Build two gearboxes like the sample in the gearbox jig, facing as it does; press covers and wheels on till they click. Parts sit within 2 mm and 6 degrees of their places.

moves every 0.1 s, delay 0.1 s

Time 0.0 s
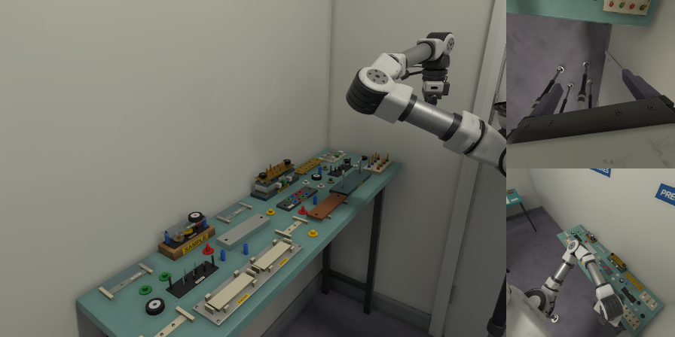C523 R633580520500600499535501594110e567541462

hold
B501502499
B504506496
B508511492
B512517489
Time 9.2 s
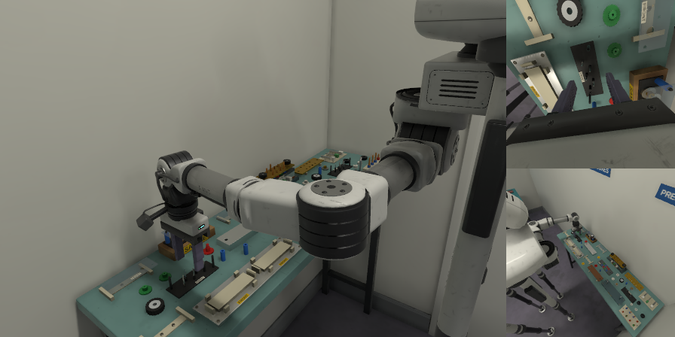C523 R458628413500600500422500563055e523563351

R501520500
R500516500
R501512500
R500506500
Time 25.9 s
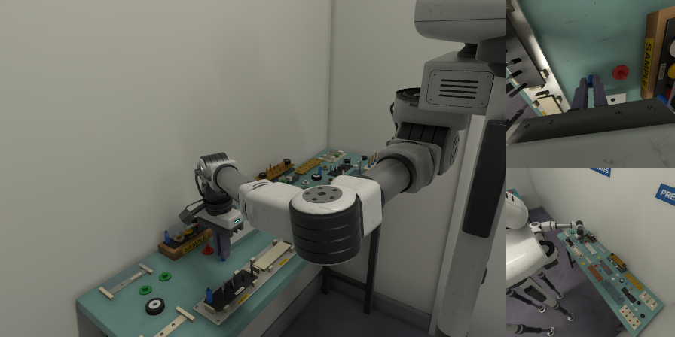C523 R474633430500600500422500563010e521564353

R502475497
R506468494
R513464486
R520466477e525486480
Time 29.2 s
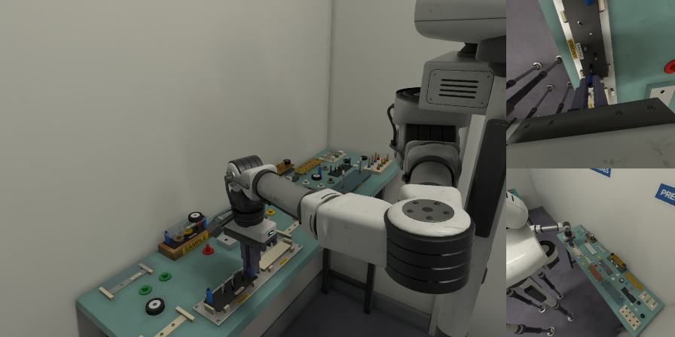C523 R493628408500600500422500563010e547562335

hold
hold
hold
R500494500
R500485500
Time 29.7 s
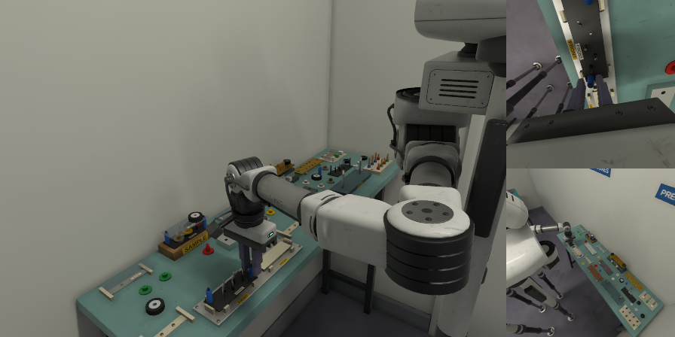C523 R493628408500600500422500563020e547561335

R500472500
R502465503e499486501
R508473520500504500500
R515487538500507500503
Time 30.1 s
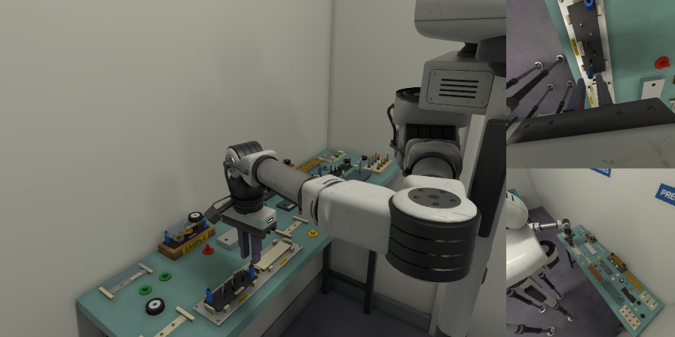C523 R493616409500600500423500563020e545556336

R518496549500509500500
R519499551500509500500
R520500551500509500500
R520501550500510500500
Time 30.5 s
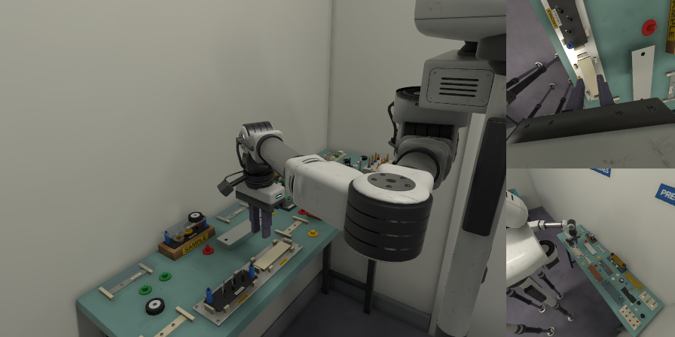C523 R501615429500600500431500573023e530554345

R520500550500510500500
R520500551501509500500
R520500551501509500500
R520500550500509500500
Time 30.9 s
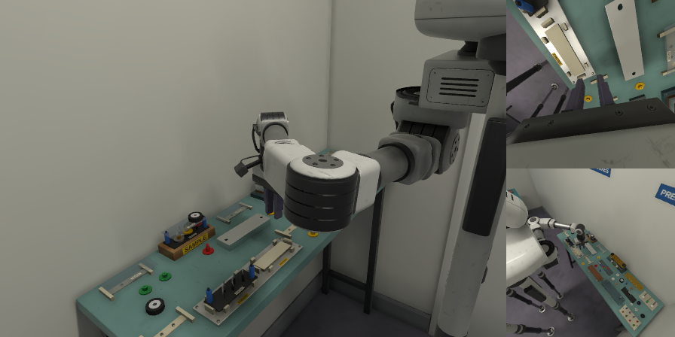C523 R509615450500600500442500581023e513553362

R521500550500509500500
R521500550501509499500
R521500550501510499500e474504555
R521500550500510500500e477503557
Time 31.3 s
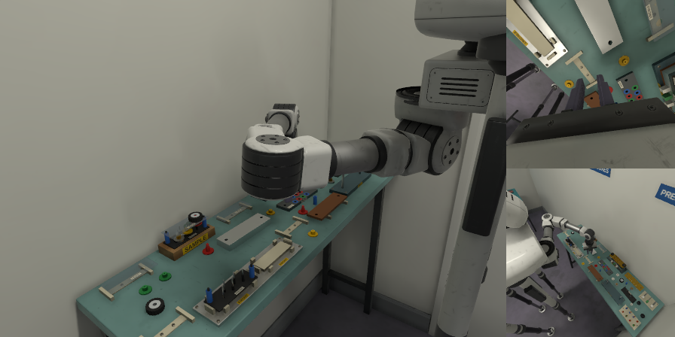C523 R518615470500600500453500588023e500552385

R522500550500509500500
R522499549501509500500
R522500549501509500500
R522500549500509500500
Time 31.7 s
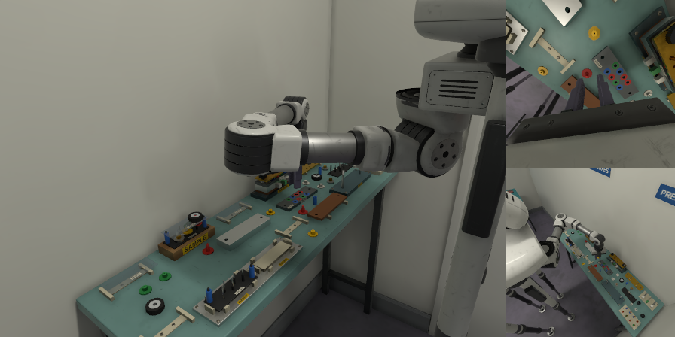C523 R527615491500600500466500594023e494552410

R522500549500509500500
R523500549501510500500
R523499549501510500500
R523499549501509500500
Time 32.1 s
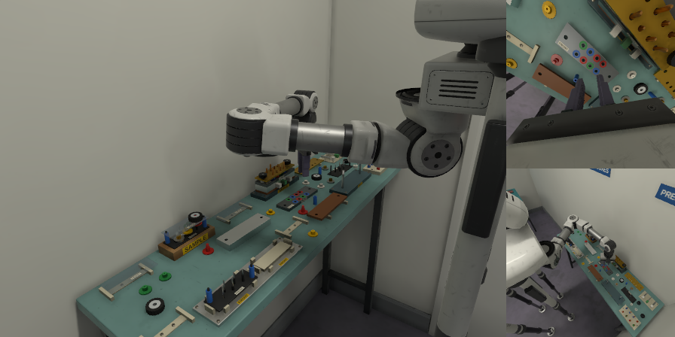C523 R537615512500600500479500598023e495552435

R523500549500509500500
R523500549500509500500
R524500548501509500500e519506548
R523501548501509500500
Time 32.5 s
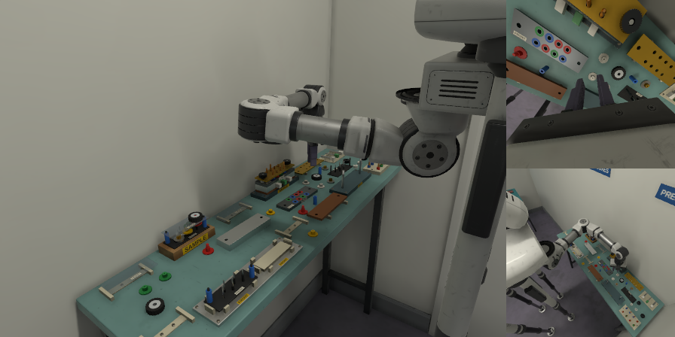C523 R546615532500600499492501600023e502553457

R523504548501510500500
R524507548501510500500
R524511547501509500500
R522516544500508500500
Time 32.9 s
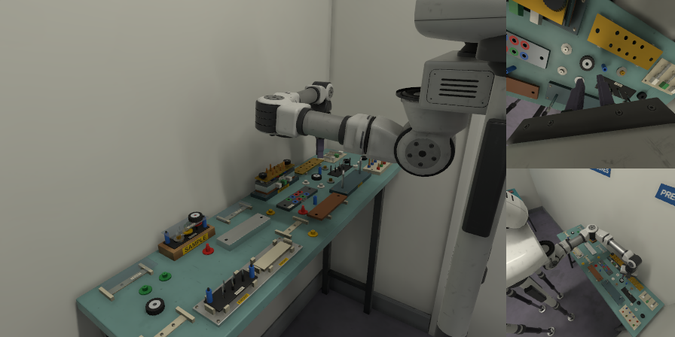C523 R556617552500600500506500600023e514556476

R517523536500507500500
R512528527501505500500
R506526516501503500500
R502520507
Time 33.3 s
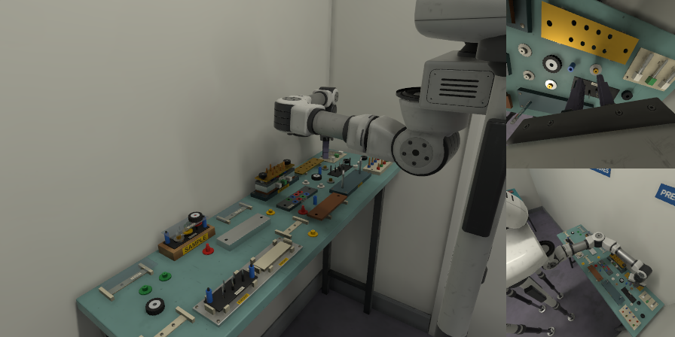C523 R563626566500600500515500599023e524561486

R500510501
hold
R500500500
hold
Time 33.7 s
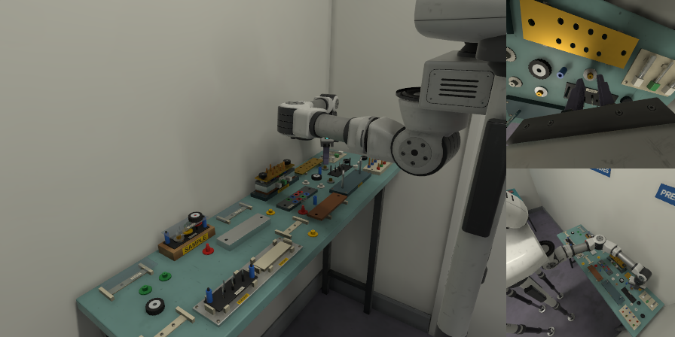C523 R564630567500600500516500599023e524563486

hold
R499502500
R498505500
R498509500
R499511500
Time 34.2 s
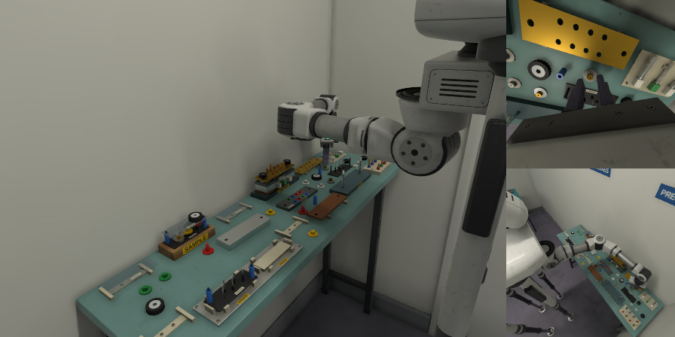C523 R563632567500600500516500599023e524564486

R500510500
R500508500
R500505500
hold
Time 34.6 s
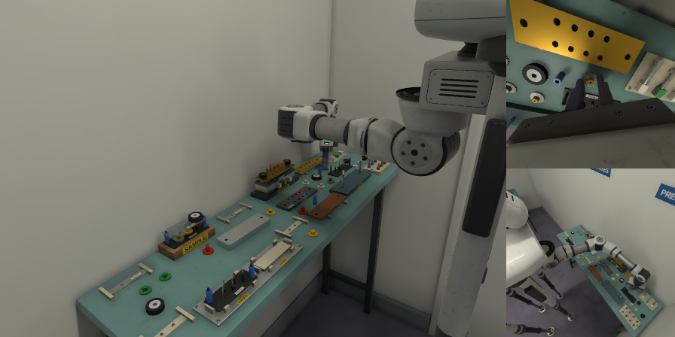C523 R563635567500600500516500599023e524565486

hold
R500500500500500500476
hold
hold
hold
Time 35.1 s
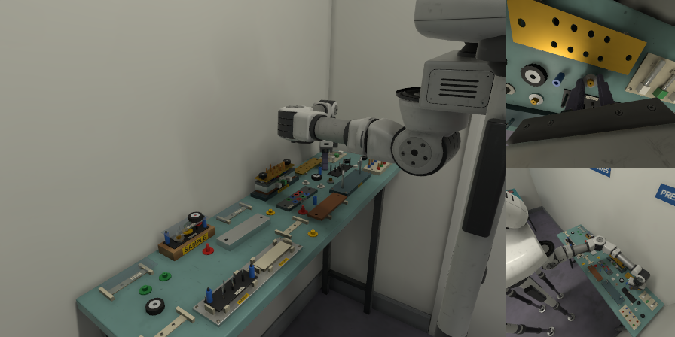C523 R563636567500600500516500599014e524565486

hold
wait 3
R500492499
R500484498
R497473493500499500500
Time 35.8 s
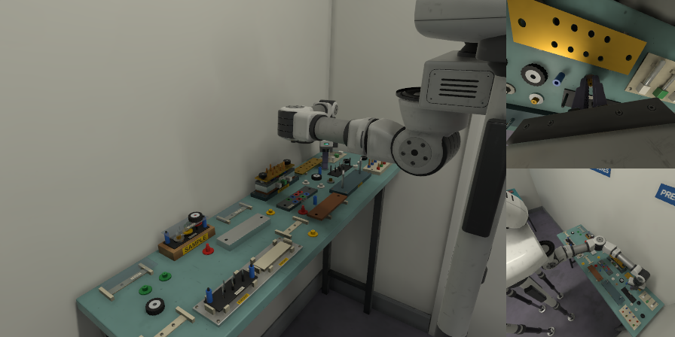C523 R563634567500600500516500599009e523564486

R493466487500498500500
R487464475500496500500
R483467465500494500500
R479474458499492500500
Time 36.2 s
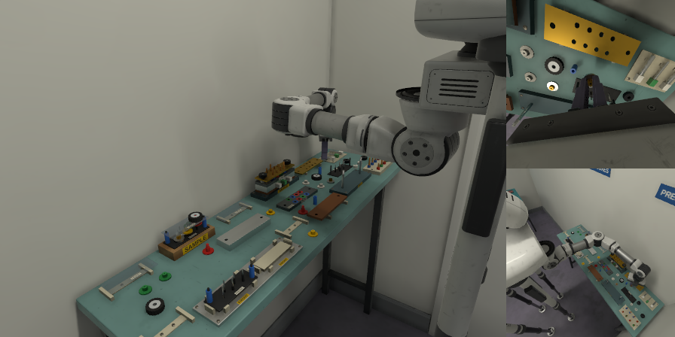C523 R559620559500600501512500599009e515556477

R478481454499492500500e470491459
R477487452499492500500
R476491451500492500500
R476494451500491500500
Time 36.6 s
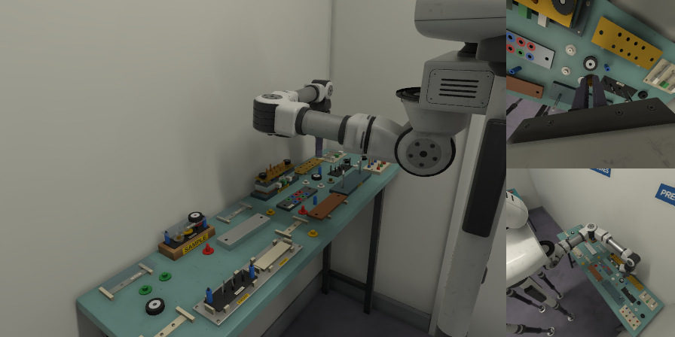C523 R550613540500600500500500600009e503552459

R476496450499491500500
R476498450499491499500
R476500451499492499500
R476500451499492500500
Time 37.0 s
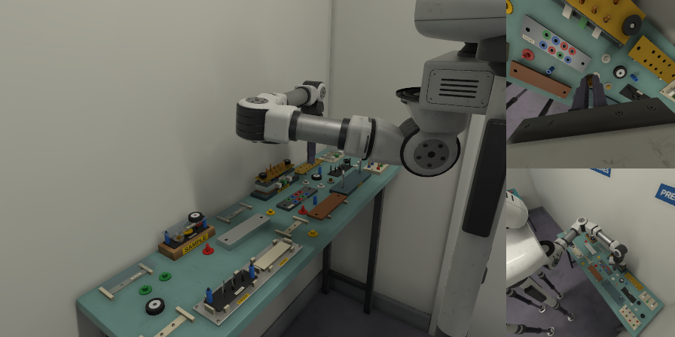C523 R540611520500600501487499599009e496551437

R476500451499492500500
R476500450500491500500
R476500450500491500500e500503440
R476500451499492500500
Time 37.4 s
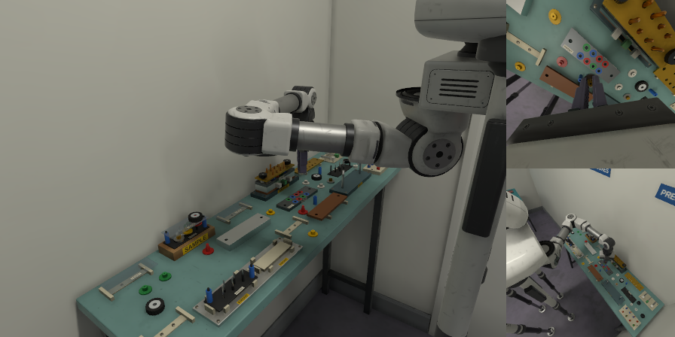C523 R530611499500600501475499597009e494551413

R476500451499492500500
R476500451500491500500
R476500450500491500500
R476500451499492500500
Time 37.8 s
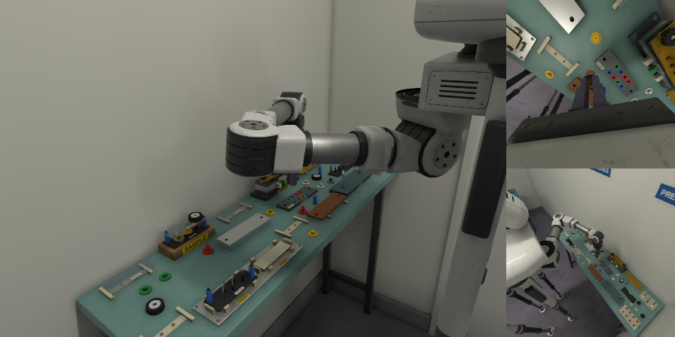C523 R520611478500600501464499593009e499552387

R476500451499492500500
R476500451499492500500
R476500450500491500500
R476500450500491500500
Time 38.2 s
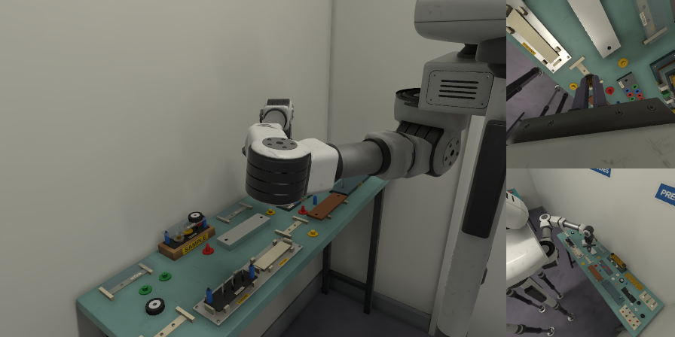C523 R510611458500600500453500588009e511553364

R476500450499492500500
R476500451499492500500e535506463
R476500451499491501500
R476500451500491501500
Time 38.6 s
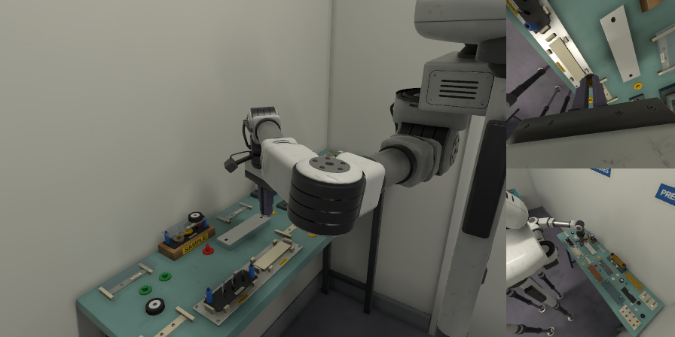C523 R500611437500600500442500582009e526555348

R477500450500492500500
R476500451499492500500
R476500451499491500500
R477500452499491500500
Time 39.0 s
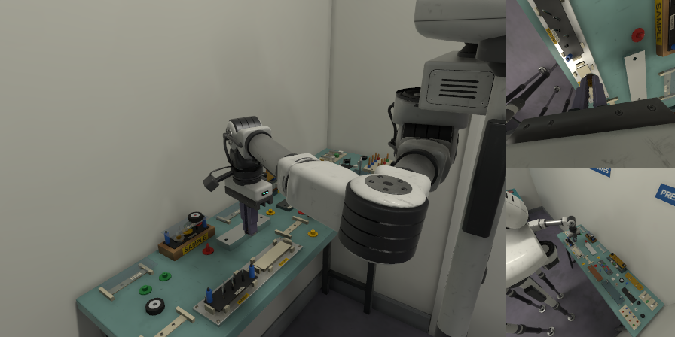C523 R490611417500600500433500574009e539556339

R478500453500492500500
R479501456500493500500
R481502461500494500500
R487505473499495500500
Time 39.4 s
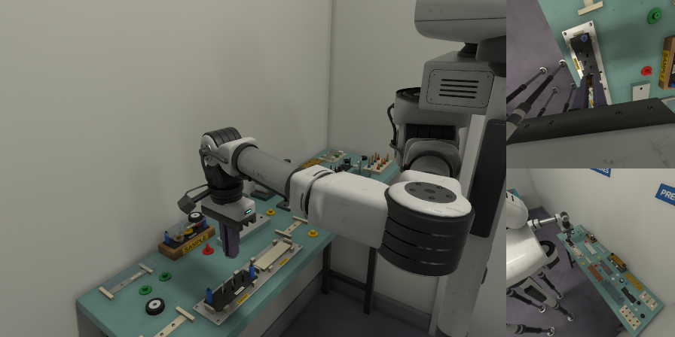C523 R481611398500600501425500566009e547556335

R493507485
R497505494500499501500
R499502498
hold
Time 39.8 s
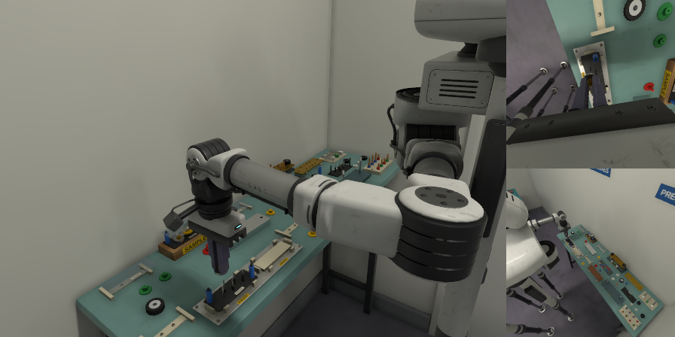C523 R478614392500600500422500563009e548557335

hold
R500509501
R500518501
R500519500
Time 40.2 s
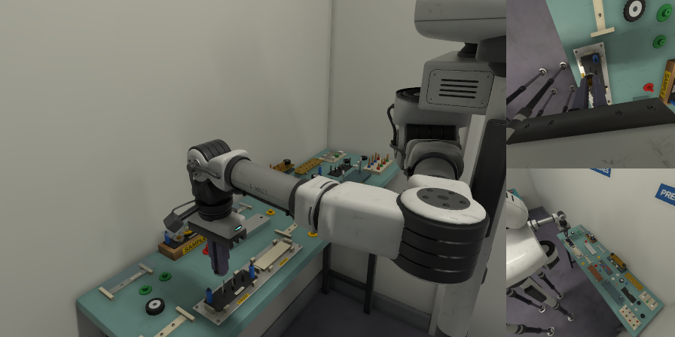C523 R478616392500600500422500563009e548559335

R500514500
R500510500e499507500
R500508500e499508501
R500506500
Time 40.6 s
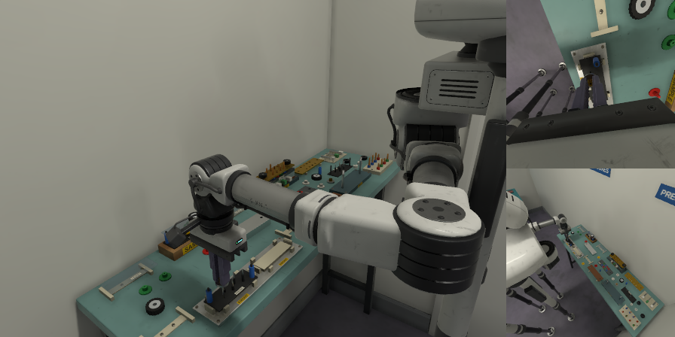C523 R478622392500600500422500563009e548562335

R500504500
R500504500
R500504500
hold
